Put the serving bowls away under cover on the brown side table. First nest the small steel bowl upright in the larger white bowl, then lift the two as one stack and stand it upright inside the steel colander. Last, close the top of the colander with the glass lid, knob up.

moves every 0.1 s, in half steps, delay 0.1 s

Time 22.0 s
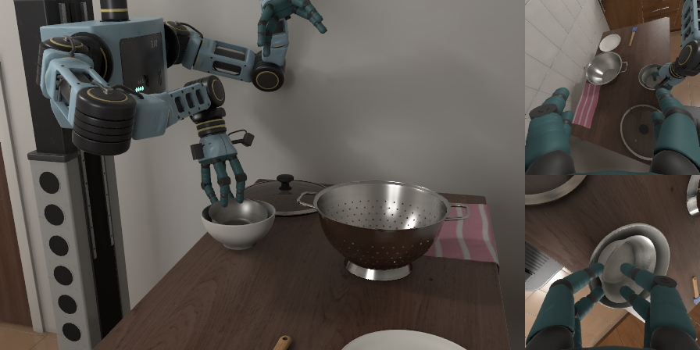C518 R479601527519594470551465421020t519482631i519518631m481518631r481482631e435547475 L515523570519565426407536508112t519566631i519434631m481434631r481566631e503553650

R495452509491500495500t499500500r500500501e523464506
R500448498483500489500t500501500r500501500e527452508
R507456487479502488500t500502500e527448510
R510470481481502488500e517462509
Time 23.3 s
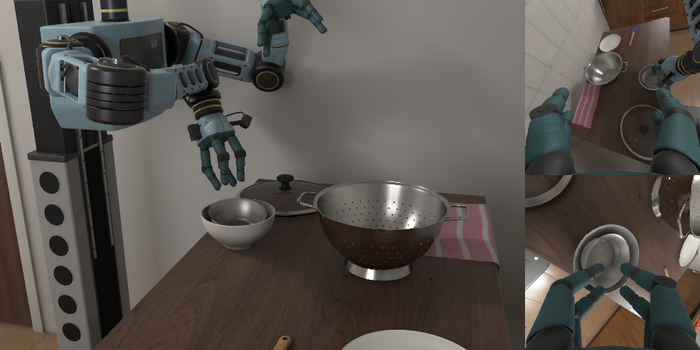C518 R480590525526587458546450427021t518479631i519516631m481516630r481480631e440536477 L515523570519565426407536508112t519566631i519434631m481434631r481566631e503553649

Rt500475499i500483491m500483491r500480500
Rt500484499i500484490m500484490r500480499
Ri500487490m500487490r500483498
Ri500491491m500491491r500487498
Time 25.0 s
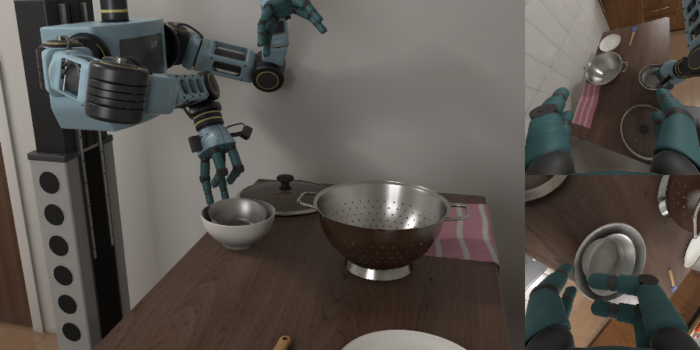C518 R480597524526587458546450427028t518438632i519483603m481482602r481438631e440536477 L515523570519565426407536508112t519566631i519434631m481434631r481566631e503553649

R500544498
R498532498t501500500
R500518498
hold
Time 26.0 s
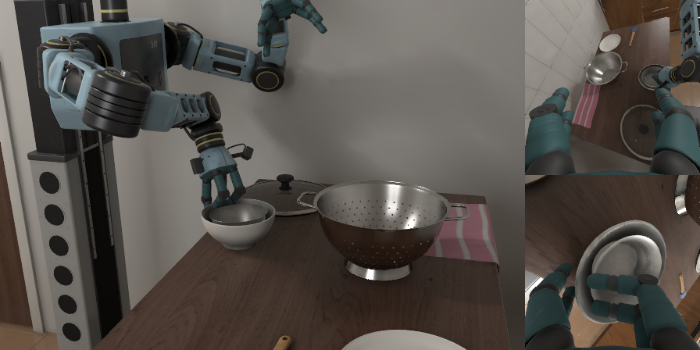C518 R481607523527587459547451427028t519438631i519482602m481482602r481438631e440541477 L515523570519565426407536508112t519566631i519434631m481434631r481566631e503553649

Rt500520501r500514502
Rt500520499r500513501
Rt500522497r500511500
Rt500522495r500509499
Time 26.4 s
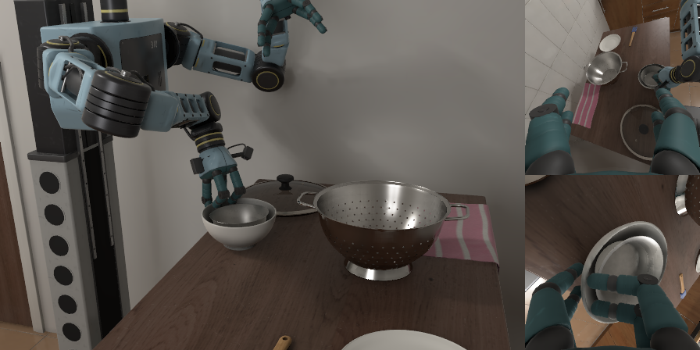C518 R480607523527587459547451427010t519456632i519482602m481483602r481451633e440541477 L515523570519565426407536508112t519566631i519434631m481434631r481566631e503553649

Rt500524494r500508499
Rt500525493i500498498m500499499r500508498
Rt499525494i500495497m500498499r500508498
Rt499524495i500492495m500497498r500509498
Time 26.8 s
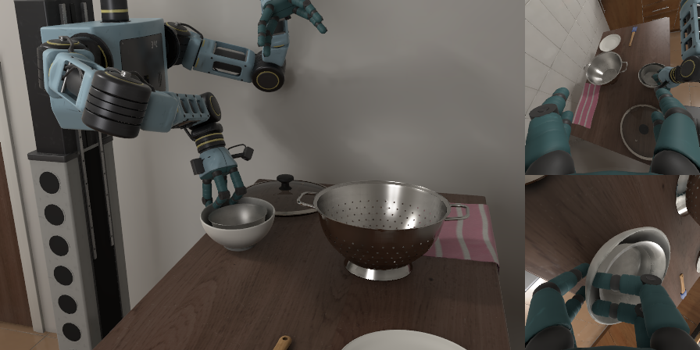C518 R481607523526587459547451427005t519465630i519486604m481483603r481460632e439541477 L515523570519565426407536508112t519566631i519434631m481434631r481566631e503553649

Rt498522497i500492496m500496498r500511498
R498496502498500498500
hold
Rt501497500i500494494m500499499r500503501
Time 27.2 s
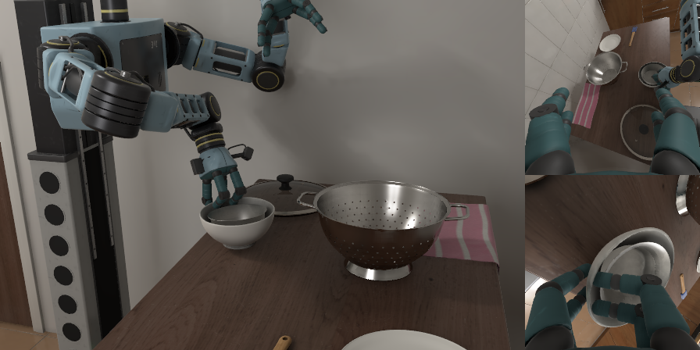C518 R481607523527587459547451427004t518466631i519486606m481483603r481463631e439541477 L515523570519565426407536508112t519566631i519434631m481434631r481566631e503553649

R498494502t502495500i500491490m500498498r500505501
R498476500t502494499i500491489r500507501
R498454502t502500499i500491487m500496496r500512500
R498422502500498500500t501506499i500492486m500495495r500516499
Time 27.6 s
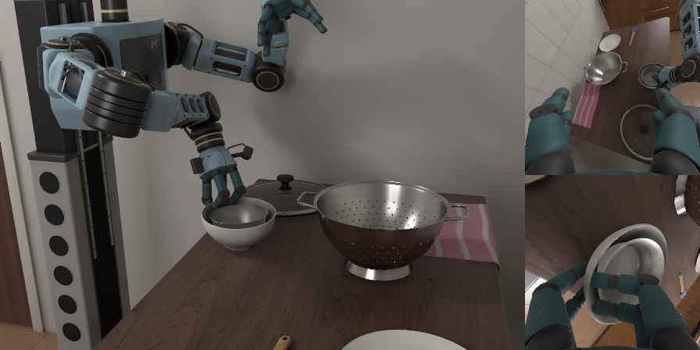C518 R481606523527587458547450427008t519459631i519483604m481484604r481460632e440540477 L515523570519565426407536508112t519566631i519434631m481434631r481566631e503553649

R500396502500496500500t500512500m500494492r500519498
R506372499498490500500
R514362497498482498500
R529366485498476498500i500503503m500499499
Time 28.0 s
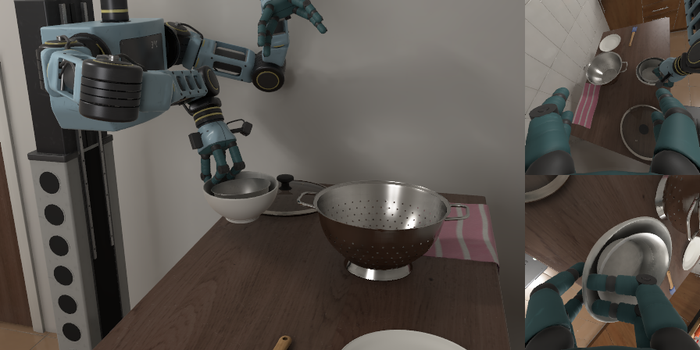C518 R481591523528587460549451428005t520460630i519481600m481483603r481462632e438533475 L515523570519565426407536508112t519566631i519434631m481434631r481566631e503553649

R546376474498470498500i500505505
R573404459498470500500i500506506m500498498
R594430449498468498500m500495496
R611460442498466498500t500505500i500498500m500492493r500516498
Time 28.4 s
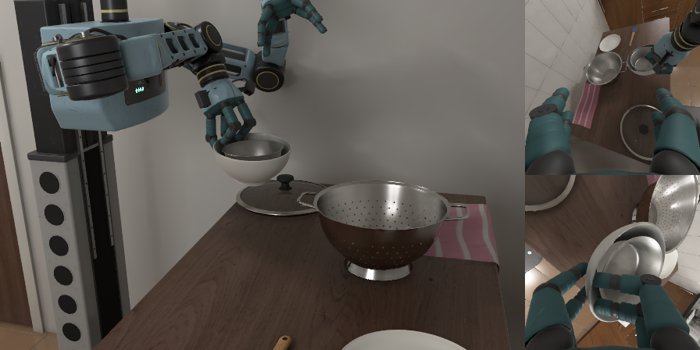C518 R488570519534587465560451437008t520462631i519486605m481485605r481462632e432525473 L515523570519565426407536508112t519566631i519434631m481434631r481566631e503553649

R619480437498466496500i500493495m500491491e496498498
R621492437498466498500
R621496437498466496500
R621496437498466496500
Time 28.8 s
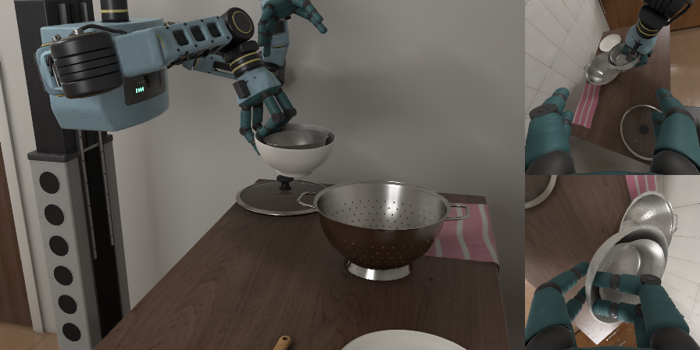C518 R508565509540587472571451449006t520463631i519485606m481483604r481462632e432524472 L515523570519565426407536508112t519566631i519434631m481434631r481566631e503553649

R621498437498466496500i500496494m500499498
R613500442498470496500i500495491m500499496
R604504446498474496500i500494489m500498495
R588510456498480496500i500493488m500496493
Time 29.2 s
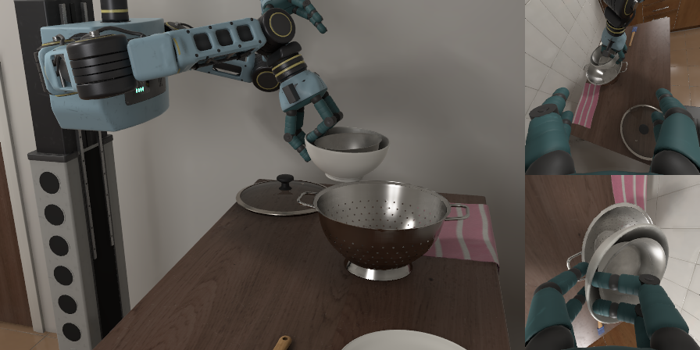C518 R529565498544587480580451464006t520462631i519484605m481484605r481462632e437525475 L515523570519565426407536508112t519566631i519434631m481434631r481566631e503553649

R571516463498484496500t500506500i500492487m500494491r500515498
R548522476498488496500i500491486m500492490
R529524485500492496500
R512518495
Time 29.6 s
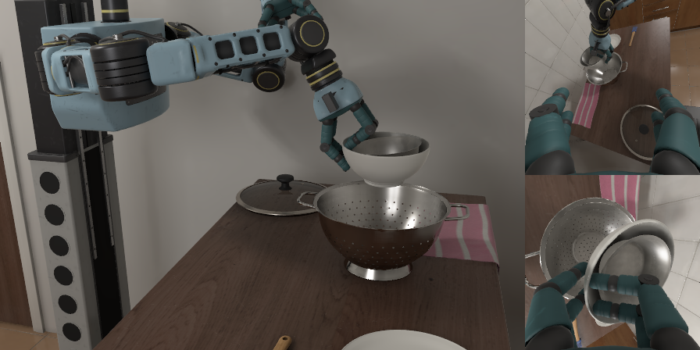C518 R543568491547587484583451473004t520462631i519483602m481484602r481464632e444527480 L515523570519565426407536508112t519566631i519434631m481434631r481566631e503553649

Ri500500501m500499501
Ri500501502m500498501
Ri500501502m500497501
R496498502498498498500i500499499m500494498
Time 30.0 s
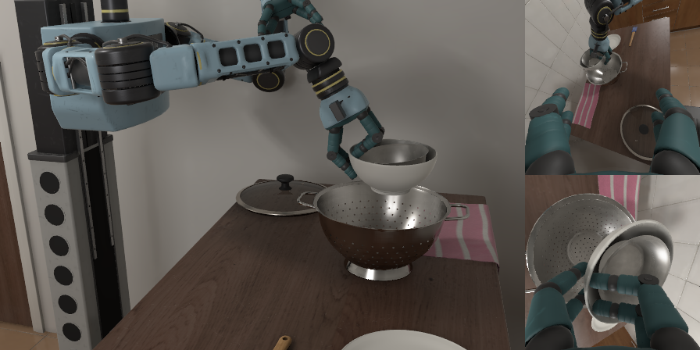C518 R545571490548587485583450474006t520462631i519484604m481485604r481463632e444529480 L515523570519565426407536508112t519566631i519434631m481434631r481566631e503553649

Rt500506500i500496495m500492494r500516498
Ri500493492m500491491
R498498502500500498500
R498514502
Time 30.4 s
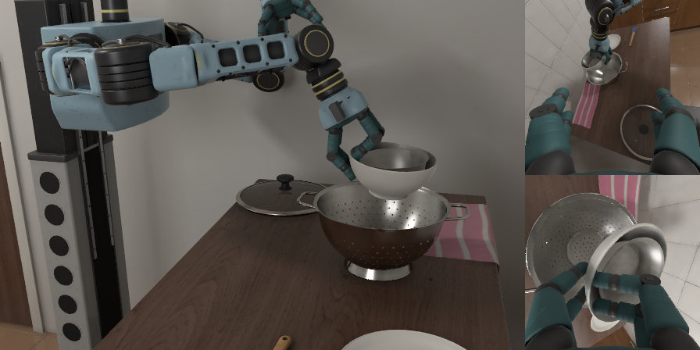C518 R545571490548586485583450476006t521462632i519485605m481483605r481462632e444529480 L515523570519565426407536508112t519566631i519434631m481434631r481566631e503553649

R500538504
R498568504498500496500
R500588504496498496500
R498598502495498494500i500499498m500501497
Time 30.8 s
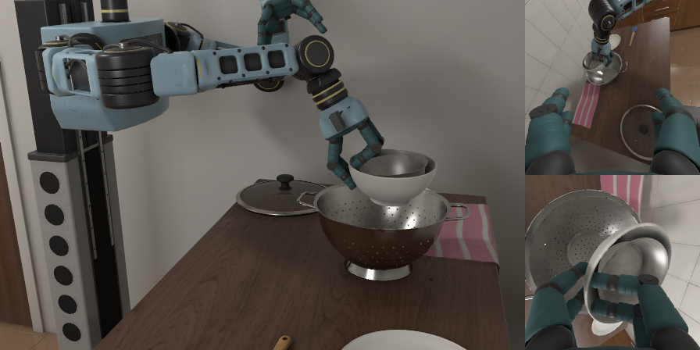C518 R546577490548586485583449475005t521462632i519483604m481482604r481461632e444531480 L515523570519565426407536508112t519566631i519434631m481434631r481566631e503553649

R496598502496498496500i500498497m500501496
R496588502i500498495m500502496
R496574502498498496500i500495492m500498493
R496552502i500494490m500494491
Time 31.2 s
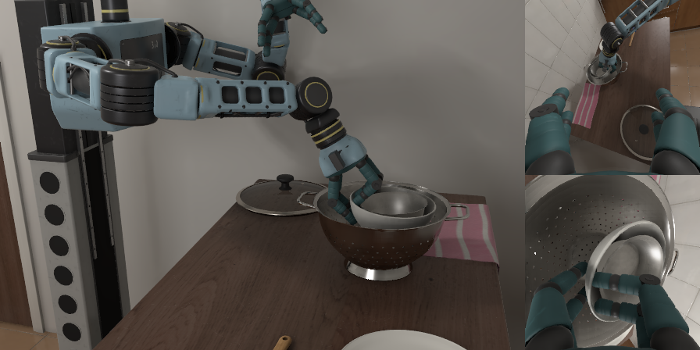C518 R546594490550585483582448477007t521462632i519485605m481486605r481463632e444538480 L515523570519565426407536508112t519566631i519434631m481434631r481566631e503553649

R496536502t500507500i500492488m500491490r500513498
R496518502
hold
hold
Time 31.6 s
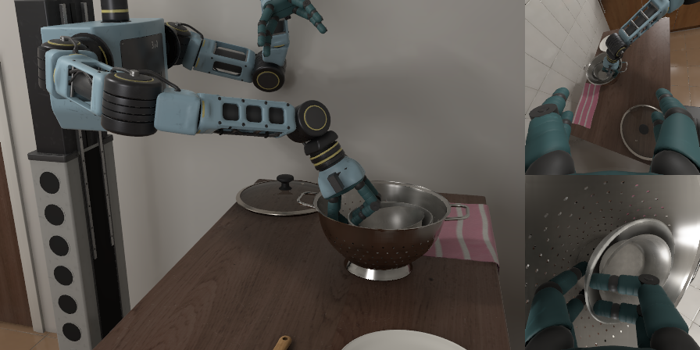C518 R546602491551584483582447478004t521462632i519483602m481485602r481464632e444541481 L515523570519565426407536508112t519566631i519434631m481434631r481566631e503553649

Ri500499501m500497500
Ri500499502m500495500
Rm500494499
Ri500497499m500492497
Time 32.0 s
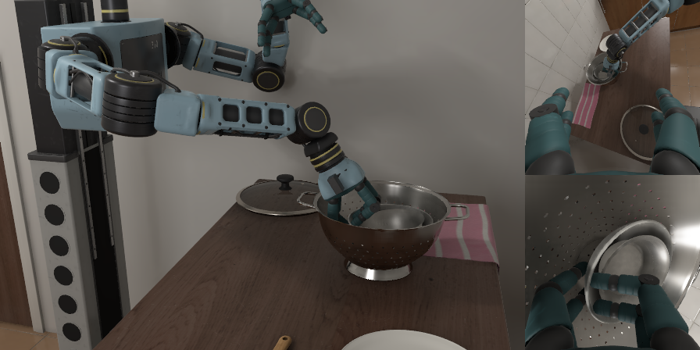C518 R546603491551584483582446478006t521462632i519484604m481485605r481463632e444541481 L515523570519565426407536508112t519566631i519434631m481434631r481566631e503553649

R496496500t500506500i500495496m500491494r500515498
Ri500494493m500492491
hold
hold
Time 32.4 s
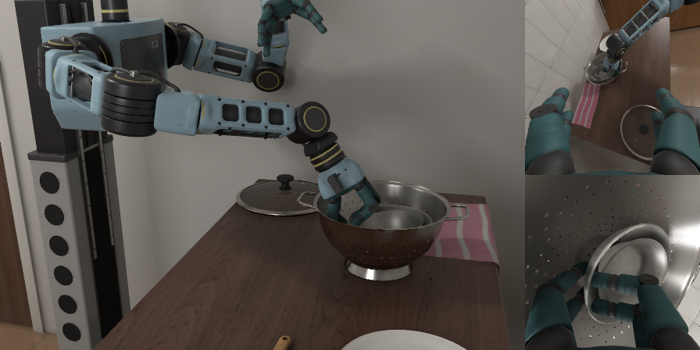C518 R546603491551584483582446478005t521462632i519483605m481482605r481461632e444541480 L515523570519565426407536508112t519566631i519434631m481434631r481566631e503553649

hold
Rt500490499i500499497m500501497r500491500
Rt501473497i500499496m500502497r500484499
Rt501468493i500499494m500504497r500480497
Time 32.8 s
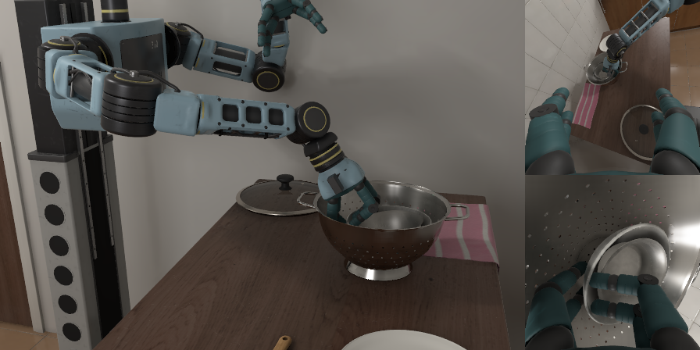C518 R546602491551584483582446478010t521457632i519483604m481482603r481458632e444541480 L515523570519565426407536508112t519566631i519434631m481434631r481566631e503553649

Rt501476495i500499495m500503497r500482497
Rt500494499i500499498m500501499r500494500
R496504502t500504502i500500502m500499501r500503502
Rt499510503i500501503m500498502r500507502
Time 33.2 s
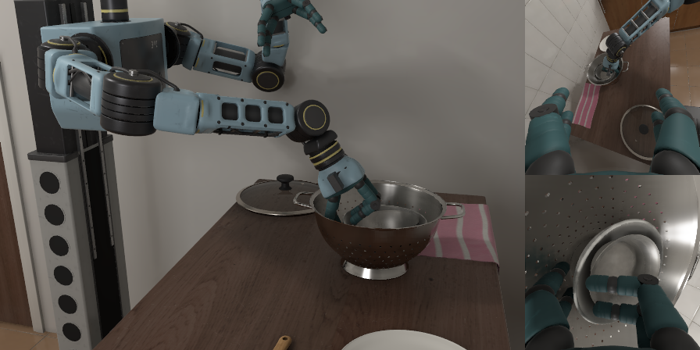C518 R546602490551584483581446478029t522437630i519482599m481485601r481441630e444541480 L515523570519565426407536508112t519566631i519434631m481434631r481566631e503553649

Ri500501503
Rm500497502
Rm500498501r500502500
R498498500
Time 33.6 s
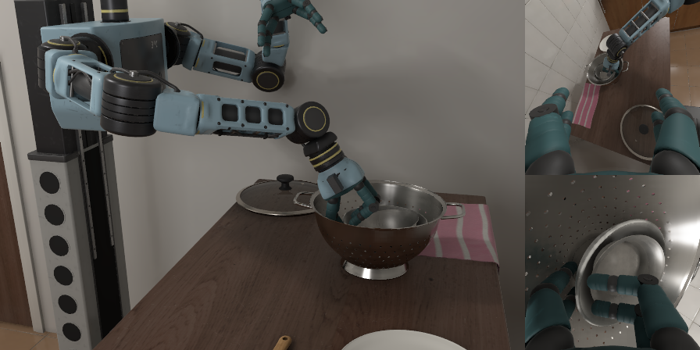C518 R545602491551584483581446478021t521446632i519482602m481482603r481447632e444541480 L515523570519565426407536508112t519566631i519434631m481434631r481566631e503553649

Rm500500499
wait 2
R496490500m500501500
R496482500
R492470503
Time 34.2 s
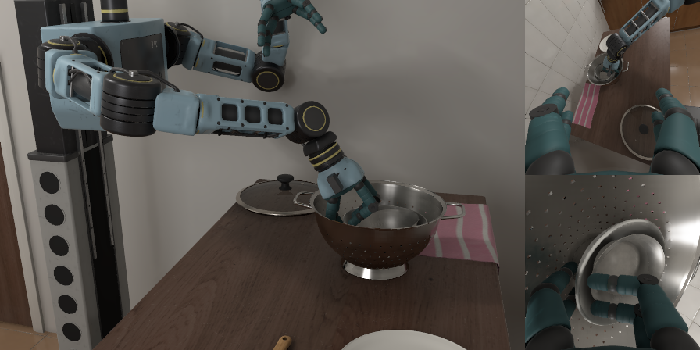C518 R545602490551584483581446478020t521446632i519483602m481482602r481448632e444541480 L515523570519565426407536508112t519566631i519434631m481434631r481566631e503553649

R490460505t500503500
R490448505t500505501
R490438503t500506501
R492428503t500506501
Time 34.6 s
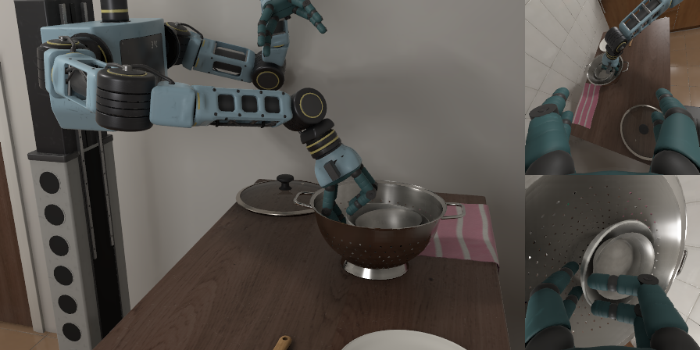C518 R544595491551584483581446478019t521448632i519483602m481483602r481448631e443539479 L515523570519565426407536508112t519566631i519434631m481434631r481566631e503553649

R492420505500500502500t499506501r500501501e502462498
R494420505t499506501
R494424505t499506501
R494436503t500506501
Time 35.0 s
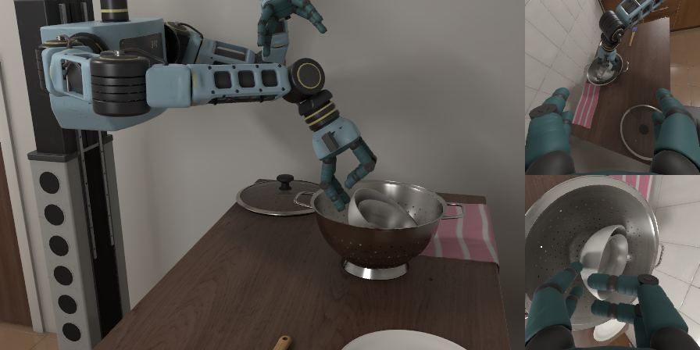C518 R543582491551584483582446478013t520453633i519483602m481483602r481448632e442533478 L515523570519565426407536508112t519566631i519434631m481434631r481566631e503553649

R494448501r500499499
R496468500
R498482502
hold
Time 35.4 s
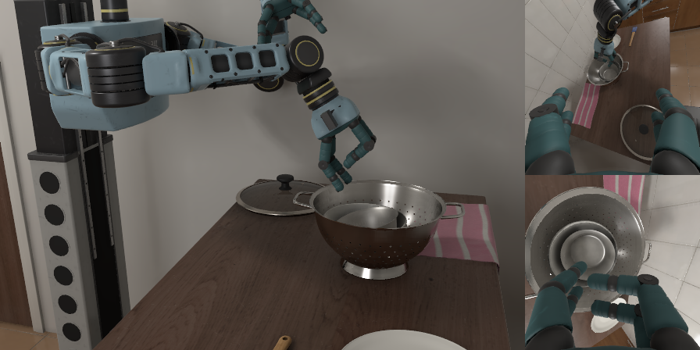C518 R543574491551585483582447478008t520458634i519483602m481483602r481448632e441530478 L515523570519565426407536508112t519566631i519434631m481434631r481566631e503553649

hold
hold
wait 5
R516504499498496496500
R538508495493490495500
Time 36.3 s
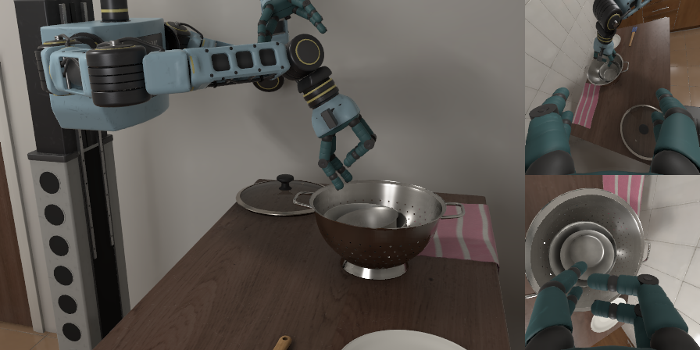C518 R543574491551585483582447478008t520458634i519483602m481483602r481447631e441529478 L515523570519565426407536508112t519566631i519434631m481434631r481566631e503553649

R567512490489480489500
R587516488487472487500
R591530486487472485500
R581542489487476487500
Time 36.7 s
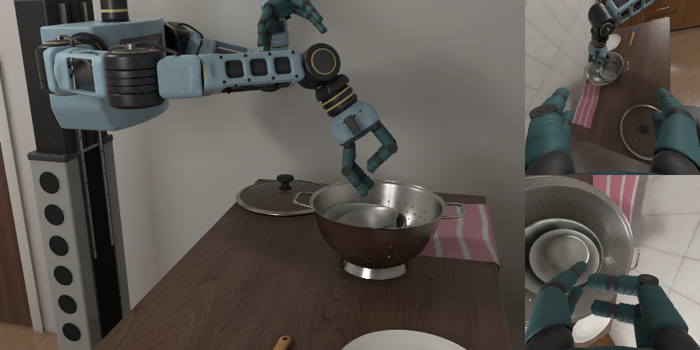C518 R555577490557581485581442491008t520458634i519483602m481483602r481447631e447531482 L515523570519565426407536508112t519566631i519434631m481434631r481566631e503553649

R555548491491484491500
R530546495
R512538499
R504530500
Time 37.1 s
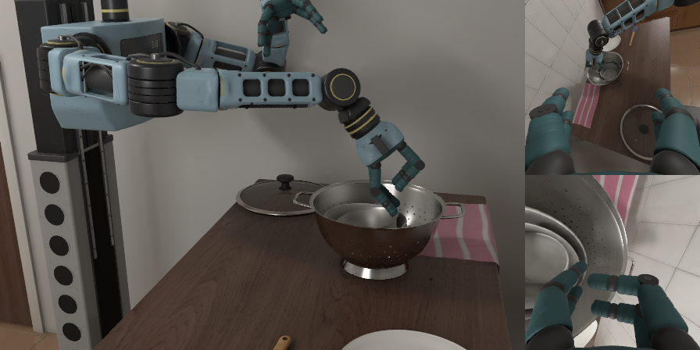C518 R564585488561578487579438501008t520458634i519483602m481483602r481447631e453536489 L515523570519565426407536508112t519566631i519434631m481434631r481566631e503553649

R500522500500500498500
R498518500r500499500
Rt500501500
R496502502r500498499
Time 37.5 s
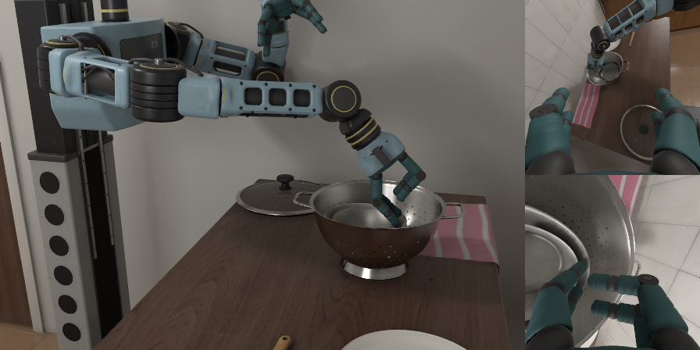C518 R565589488562577487578437501008t520458634i519483602m481483602r481448631e454538490 L515523570519565426407536508112t519566631i519434631m481434631r481566631e503553649

R494482503
R490462503r500498499
R476440506502504502500r500499500
R459428514504510504500
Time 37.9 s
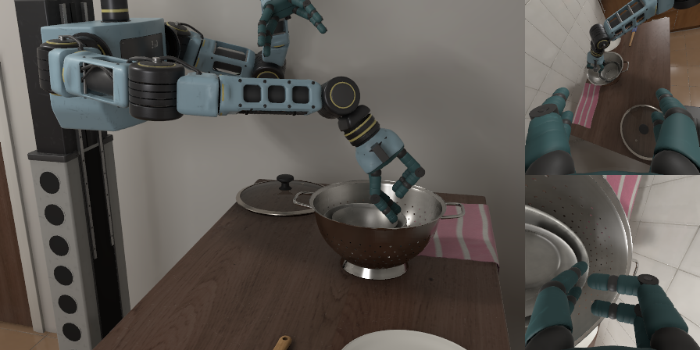C518 R564586488562577487578437501008t520459634i519483602m481483602r481446631e453537489 L515523570519565426407536508112t519566631i519434631m481434631r481566631e503553649

R436434520509518507500r500501500
R420448523511524511500
R418464523511524513500r500501500
R424476521511522513500
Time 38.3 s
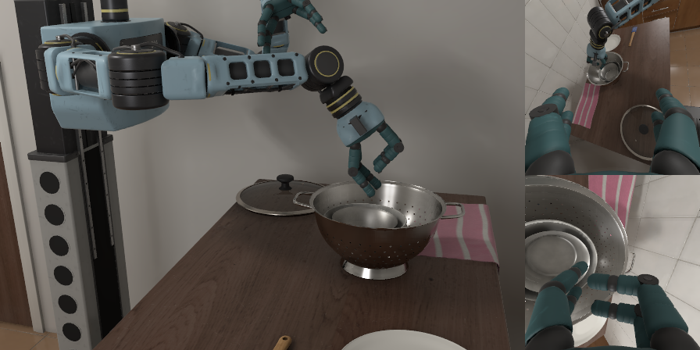C518 R553575491557580484580441490007t520459634i519483602m481483602r481447631e448532483 L515523570518565426407536508112t519566631i519434631m481434631r481566631e503553649

R437482518509516509500
R451486514507512507500
R469492509
hold
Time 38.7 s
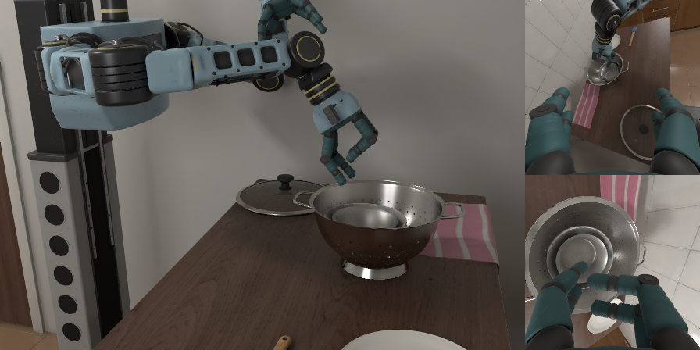C518 R543572494552584483581445479007t520459634i519483602m481483602r481447631e442529478 L515523570518565426407536508112t519566631i519434631m481434631r481566631e503553649

R494500503500502502500
hold
R498498502
R496498504t498493497i500518518m500518518r500507501 L498500504
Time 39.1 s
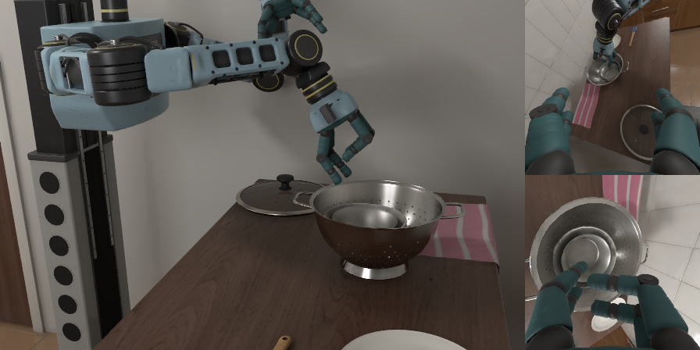C518 R542572494551584483582446478007t520459634i519483602m481483602r481447631e442529478 L515523570519565426407536508112t519566631i519434631m481434631r481566631e503553649

R492500519502502500500t498499497i500551529m500551529r500513500 L502500518500498500500e498498526
R483502538506506501500t499501497r500513500 L507500535500494500500e497492553
R474506565512512503500t500508499r500512500 L514498561500490500500e493482583
R498498504500500500500t500499499i500517503m500517503r500501500 L498498504500500500500
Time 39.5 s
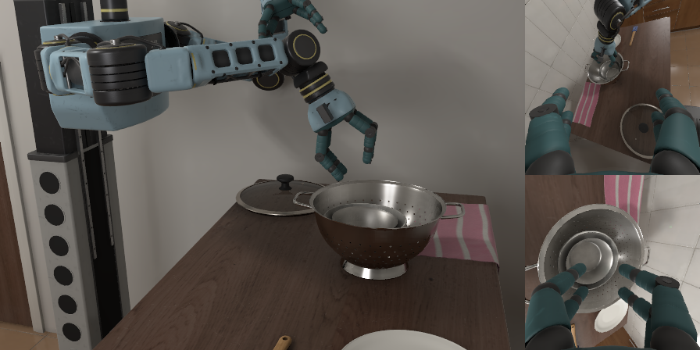C518 R541573497550585483581447475048t519458631i519522629m481522630r481458631e442529478 L515523571519565427407536508112t519566631i519434631m481434631r481566631e503552652

Rt500500499i500502500m500502500r500502500
Rt500499500r500501500
Ri500497500 L498500504
Rm500498500
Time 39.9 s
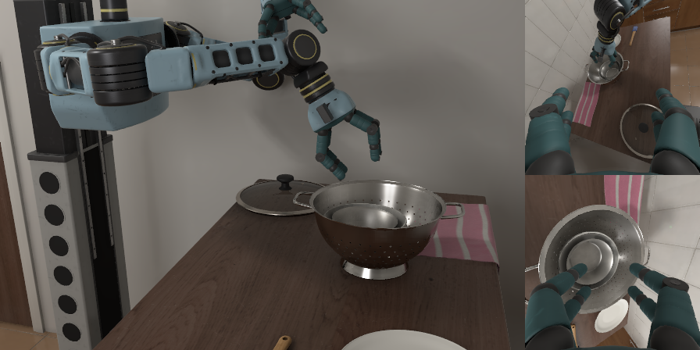C518 R541573496550585484581447476054t519459631i519529630m481529631r481461631e442529478 L515523571519565426407536508112t519566631i519434631m481434631r481566631e503552652

Rt500501500i500498500m500498500r500502500
Rt500512499i500483496m500483496r500518498 L498494502498500498500
Rt500505500i500505501m500505501r500505500 L493476493490502495500e503488508
Rt500501500i500506501m500506501 L486442477477506488500e506468520
Rt500499501i500513502m500513502 L475400462462512481500e509442535
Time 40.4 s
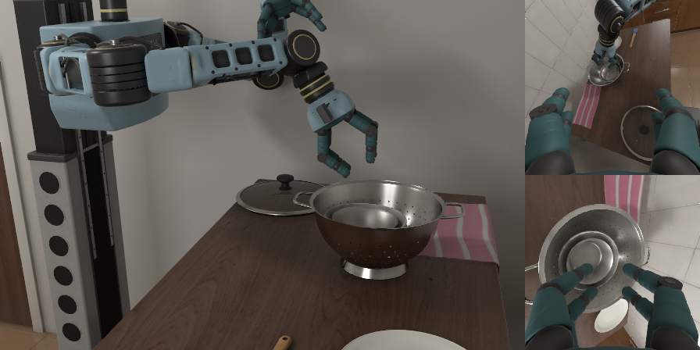C518 R541573496551585483581447476041t519466631i519524630m481524630r481470631e442529478 L515522570520564425407537507112t519566631i519434631m481434631r481566631e503552652

L501500506498500500500
Rt500502500
Rr500499500
L499500506500500500500
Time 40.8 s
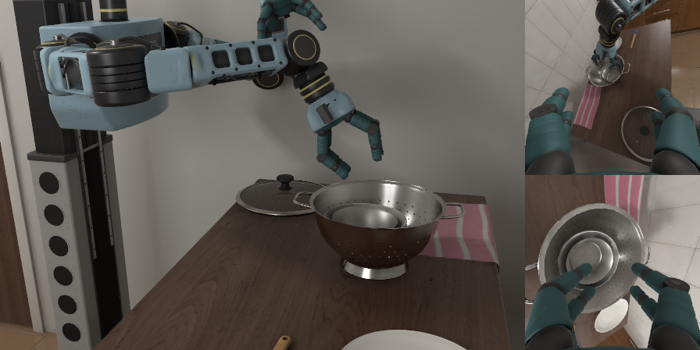C518 R541573496551585483581447476051t519466631i519534631m481534631r481467631e442529478 L515522570520563425407537507112t519566631i519434631m481434631r481566631e503552653

hold
Le501504486
Le497518464
Le493530440
Le487536427
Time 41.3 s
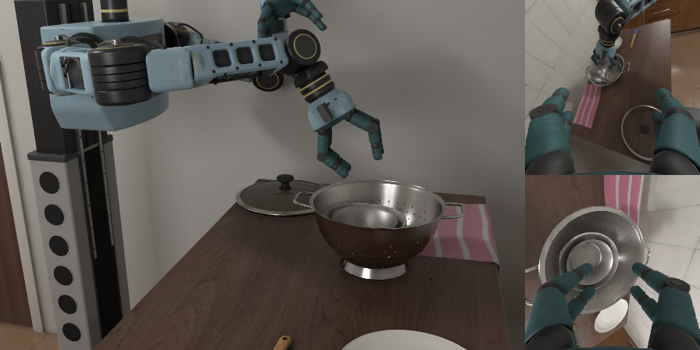C518 R542572497550585483581447477051t519466631i519534631m481534631r481466631e442529478 L515522572520563425407537507112t519566631i519434631m481434631r481566631e503553651

R496500498 Le488528439
hold
L498500502
hold
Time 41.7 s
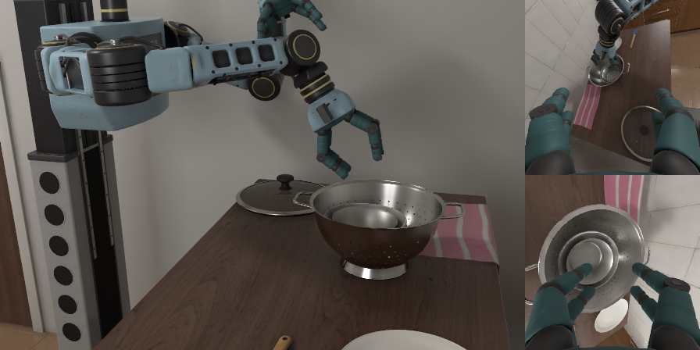C518 R541573496550585483581447476051t519466631i519534631m481534631r481466631e442529478 L515522571519563425407537507112t519566631i519434631m481434631r481566631e501558641

hold
hold
R496500504 L498496500498500500500
R492502519504504500500 L497482492492500499500e503494506
R484504542508508501500 L498464482484500495500e507484513
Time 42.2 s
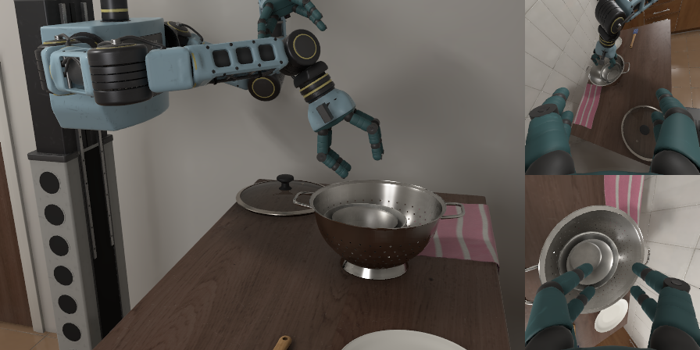C518 R541573497551585483581447476051t519466631i519534631m481534631r481466631e442529478 L515522571519563425407537507112t519566631i519434631m481434631r481566631e501558640

R472508571514514503500 L497446472475500492500e510476523
R462510596518520502500 L497434468469500491500e509478515
R456514614524526504500 L495424468463500491500
R453514623529530505500 L493418468461500489500
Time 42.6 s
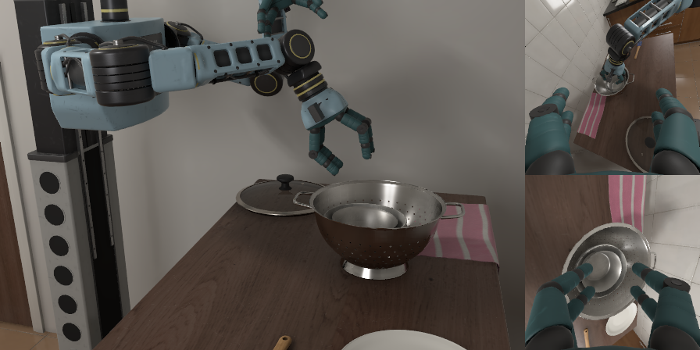C518 R538574507549586486580449467051t519466631i519534631m481534631r481466631e443529479 L515514566522553418409541502112t519566631i519434631m481434631r481566631e502554643

R453516625533532505500 L493412468459500490500
R451516625533532505500 L494408472459500490500
R453516623533532505500 L492408477457500490500
R453516621533534507500 L490408481459500490500
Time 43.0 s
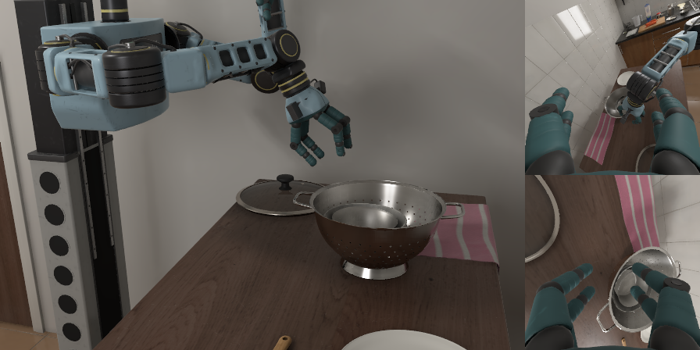C518 R530577528544589492573459445051t519466631i519534631m481534631r481466631e447531482 L514499561524532408411545493112t519566631i519434631m481434631r481566631e503552639

R453514621535534507500 L491410487461500489500
R453516621535534505500 L491414491463500489500
R451518623535532505500 L490424495465500491500
R451520623533532505500 L490434497469500493500
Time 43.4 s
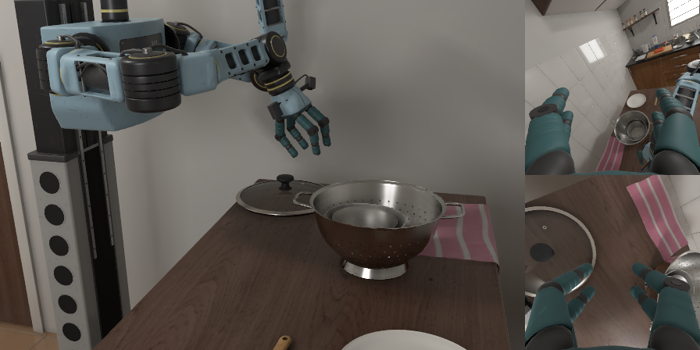C518 R522580549541591502561474425051t519466631i519534631m481534631r481466631e453534488 L513483558525510404414547483112t519566631i519434631m481434631r481566631e503550634

R454526617531530505500 L492456499479500494500
R459534604526526504500
R467542583522522504500
R473548561518516502500
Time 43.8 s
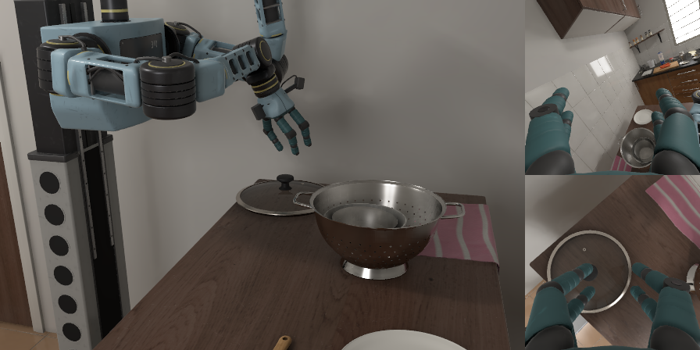C518 R514584569539591511546490412051t519466631i519534631m481534631r481466631e458539495 L512474557525496403415548476112t519566631i519434631m481434631r481566631e502550632

R483546536514512503500
R489540517508508501500
R497526506 L496498500
R498512502502502500500
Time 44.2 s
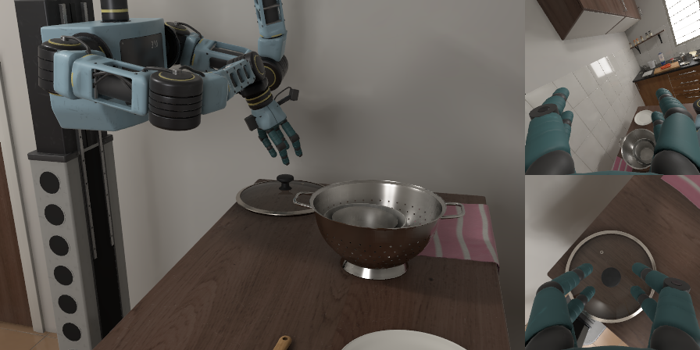C518 R511592577539591515538499408051t519466631i519534631m481534631r481466631e460544499 L512474557525495403416548476112t519566631i519434631m481434631r481566631e502550632

hold
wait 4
R498498498
L496498500
hold
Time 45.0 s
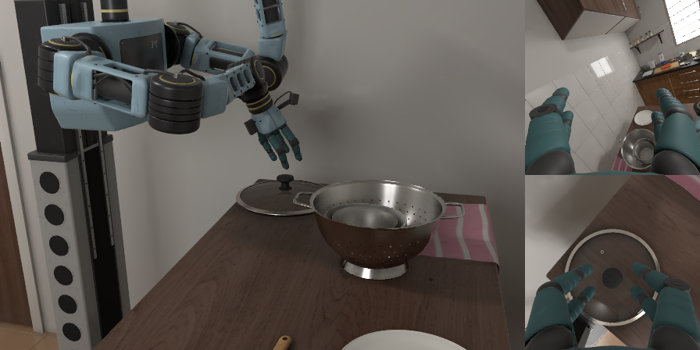C518 R511594578539591516538500407051t519466631i519534631m481534631r481466631e459545499 L512474557525495403416548476112t519566631i519434631m481434631r481566631e502550632

hold
hold
R500520500t500505500i500495500m500495500r500505500
R502540500
R502562498t500505500i500495500m500495500r500505500
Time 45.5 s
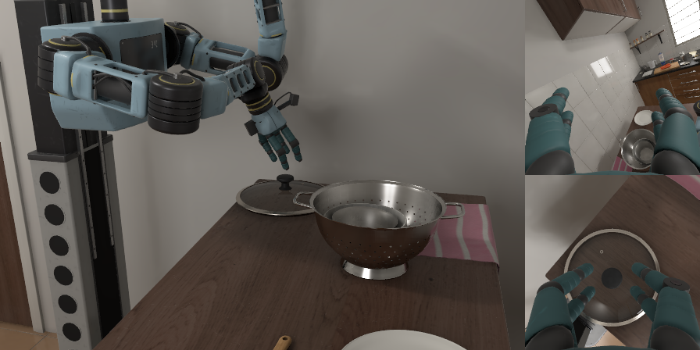C518 R511595577539591516538500407048t519468631i519532631m481533631r481468631e459545499 L512474557525495403416548476112t519566631i519434631m481434631r481566631e502550632

R500566498t500505500i500495500m500495500r500505500
R498560500t500505500i500495500m500494500r500505500
R498546500t500505500i500495500r500505500
R498528500t500505500i500494500m500494500r500501500
